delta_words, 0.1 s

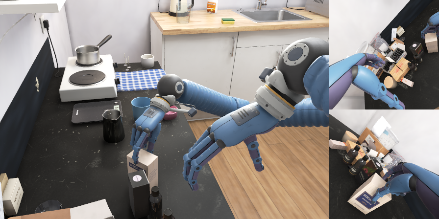R -57 559 641, -19 94 -29, -52 -35 -78, 36, tips 15 7 144, 15 82 142, 6 35 80, -9 31 70. L 121 371 386, 0 100 0, 98 0 20, 116, tips 15 27 139, 23 -111 142, 6 -111 142, -11 -111 137. Camera 1455, 0 52 85, 100 -1 0

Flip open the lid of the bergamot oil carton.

R up 2 tipaway 1 tipright 1 close 16t499506501i500494500m500500496r500500496 L right 0
